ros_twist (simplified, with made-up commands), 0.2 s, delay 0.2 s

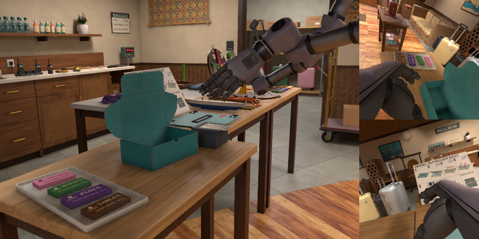R 582 1 184, 27 77 -57, 96 -18 20, 96, tips 15 -12 123, 26 105 124, 5 106 125, -16 106 122, -40 102 103. L 261 352 295, 79 -19 -59, -4 -96 26, 96, tips 15 12 123, 26 -105 124, 5 -106 125, -16 -106 122, -40 -102 103. Base. Camera -349 1192 406, 67 -71 -22, -73 -68 -2

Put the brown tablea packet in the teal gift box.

right_twist: {linear: {x: 0.000, y: 0.000, z: 0.000}, angular: {x: 0.00, y: 0.00, z: 0.00}}
right_gripper: {position: 0.096}
right_thumb: {thumb_x: 0.000, thumb_y: 0.000, thumb_z: 0.000}
right_index: {index_x: 0.000, index_y: 0.000, index_z: 0.000}
right_middle: {middle_x: 0.000, middle_y: 0.000, middle_z: 0.000}
right_ring: {ring_x: 0.000, ring_y: 0.000, ring_z: 0.000}
right_little: {little_x: 0.000, little_y: 0.000, little_z: 0.000}
left_twist: {linear: {x: 0.000, y: 0.000, z: 0.000}, angular: {x: 0.00, y: 0.00, z: 0.00}}
left_gripper: {position: 0.096}
left_thumb: {thumb_x: 0.000, thumb_y: 0.000, thumb_z: 0.000}
left_index: {index_x: 0.000, index_y: 0.000, index_z: 0.000}
left_middle: {middle_x: 0.000, middle_y: 0.000, middle_z: 0.000}
left_ring: {ring_x: 0.000, ring_y: 0.000, ring_z: 0.000}
left_little: {little_x: 0.000, little_y: 0.000, little_z: 0.000}
cmd_vel: {linear: {x: -0.094, y: 0.281}, angular: {z: -0.55}}
